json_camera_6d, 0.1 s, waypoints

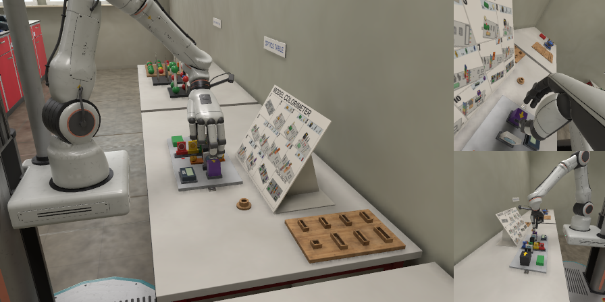R -43 -4 1227, 1 93 38, 23 37 -90, 42, tips 21 35 176, 34 98 178, 8 98 178, -14 57 93, -30 56 84. Base. Camera 592, -1 -92 -40
{"arm": {"position": [-0.043, -0.004, 1.227], "rotation": [0.972, -0.099, 0.213, 0.234, 0.366, -0.901], "gripper": 0.042, "thumb": [0.021, 0.035, 0.176], "index": [0.034, 0.098, 0.178], "middle": [0.008, 0.098, 0.178], "ring": [-0.014, 0.057, 0.093], "little": [-0.030, 0.056, 0.084]}, "base": [0.000, 0.000, 0.000]}

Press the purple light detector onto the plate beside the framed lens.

{"arm": {"position": [-0.042, -0.052, 1.201], "rotation": [0.972, -0.104, 0.210, 0.234, 0.364, -0.901], "gripper": 0.078, "thumb": [0.021, 0.016, 0.176], "index": [0.034, 0.117, 0.178], "middle": [0.009, 0.118, 0.178], "ring": [-0.014, 0.058, 0.093], "little": [-0.030, 0.056, 0.084]}, "base": [0.000, 0.001, 0.000]}
